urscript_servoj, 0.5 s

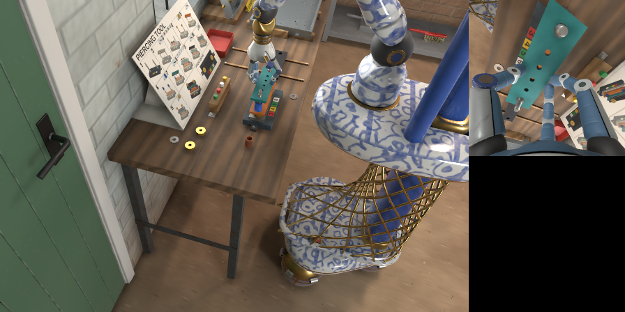R joints -15 31 -26 123 26 33 -31, 428 -39 893, -3 2 -100, 100 1 -3, 31, tips 0 -46 146, 9 9 145, -8 9 144. Torso joints 573. Base. Camera 231 1048 1745, 15 -64 -75, -96 -29 5
servoj([-0.2640, 0.5392, -0.4459, 2.1540, 0.4618, 0.5731, -0.5375])
rq_move(199)
set_thumb([0.000, -0.046, 0.146])
set_index([0.009, 0.009, 0.145])
set_middle([-0.008, 0.009, 0.144])
set_torso([0.573])
set_base([0.000, 0.000, 0.0000])

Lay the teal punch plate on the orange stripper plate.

servoj([-0.2442, 0.5727, -0.4214, 2.1492, 0.4824, 0.5474, -0.5535])
rq_move(229)
set_thumb([0.000, -0.020, 0.139])
set_index([-0.008, -0.005, 0.134])
set_middle([0.013, -0.007, 0.126])
